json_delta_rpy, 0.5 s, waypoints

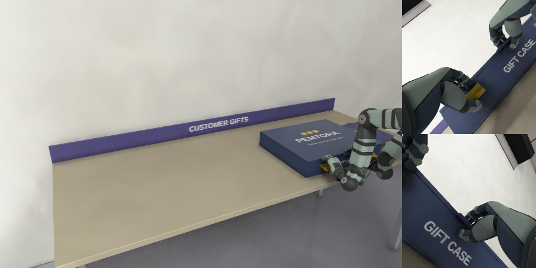R 548 13 86, 88 0 -47, 47 -1 88, 21, tips 12 23 105, 18 56 105, 3 57 105, -10 57 102. L 520 166 67, 77 -25 -59, -56 18 -81, 40, tips 13 -12 104, 17 -65 105, 3 -65 105, -10 -66 102. Base. Camera -443 1266 813, 84 -36 -40, -40 -92 -1

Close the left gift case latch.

{"right": {"position": {"x": -0.6, "y": -0.4, "z": -3.9}, "rotation": {"roll": 0.1, "pitch": 0.7, "yaw": 0.0}, "grip": 0.08, "thumb": {"thumb_x": 0.2, "thumb_y": 0.1, "thumb_z": 0.0}, "index": {"index_x": 0.0, "index_y": -5.0, "index_z": 0.0}, "middle": {"middle_x": 0.0, "middle_y": -7.5, "middle_z": -2.0}, "ring": {"ring_x": -0.4, "ring_y": -0.4, "ring_z": -0.4}}, "left": {"position": {"x": 6.3, "y": -0.3, "z": 31.7}, "rotation": {"roll": 1.7, "pitch": 4.8, "yaw": -0.8}, "grip": 0.49, "thumb": {"thumb_x": 0.2, "thumb_y": -0.7, "thumb_z": -0.3}, "index": {"index_x": 0.1, "index_y": -0.2, "index_z": -0.1}, "middle": {"middle_x": 0.0, "middle_y": -0.4, "middle_z": 0.7}, "ring": {"ring_x": 0.0, "ring_y": 0.2, "ring_z": 0.0}}, "base": {"forward": -0.1, "left": -0.1, "turn_left": 0.0}}
